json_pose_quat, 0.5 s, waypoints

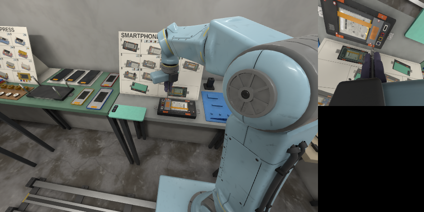R 447 212 100, -1 -1 -100, -51 86 -1, 7. Base. Head 8 46. Camera 20 196 425, 69 10 -72, 14 -99 0
{"arm": {"position": [0.447, 0.212, 0.100], "rotation": [0.005, 0.267, -0.964, 0.005], "gripper": 0.007}, "base": [0.000, 0.000, 0.000], "head": [0.141, 0.802]}

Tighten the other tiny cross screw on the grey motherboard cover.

{"arm": {"position": [0.452, 0.210, 0.103], "rotation": [0.005, 0.636, -0.772, 0.005], "gripper": 0.000}}
